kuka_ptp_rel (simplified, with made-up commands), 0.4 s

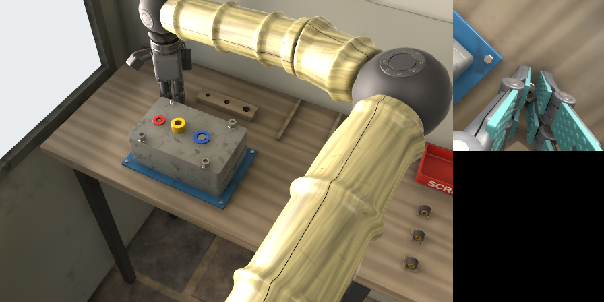R joints 101 28 73 92 -80 -79 -43, 795 -35 21, -1 0 -100, 97 26 -1, 9. Torso joints 535. Camera 116 -295 707, 62 12 -77, 20 -98 0

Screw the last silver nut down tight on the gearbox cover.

PTP_REL {A1 1.28, A2 0.30, A3 1.63, A4 0.04, A5 1.11, A6 -2.27, A7 -10.82}
GRIP(0.3)
SET_torso({t1 1.8})
